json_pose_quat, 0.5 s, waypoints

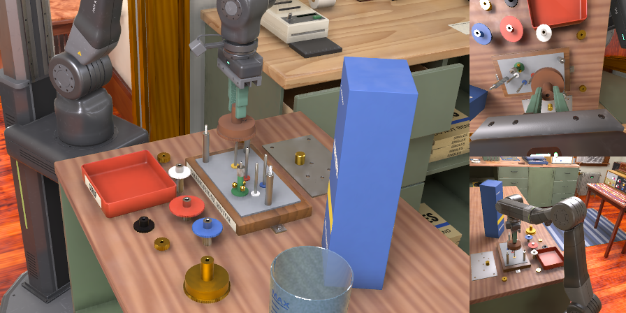R 575 -21 171, 0 0 -100, -89 45 0, 22. Base. Camera 1363 -1047 850, -52 68 -52, 78 63 3
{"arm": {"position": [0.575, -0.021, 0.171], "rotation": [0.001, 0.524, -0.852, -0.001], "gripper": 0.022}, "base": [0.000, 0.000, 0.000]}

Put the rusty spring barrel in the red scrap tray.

{"arm": {"position": [0.536, -0.073, 0.192], "rotation": [-0.001, 0.524, -0.852, 0.001], "gripper": 0.000}}
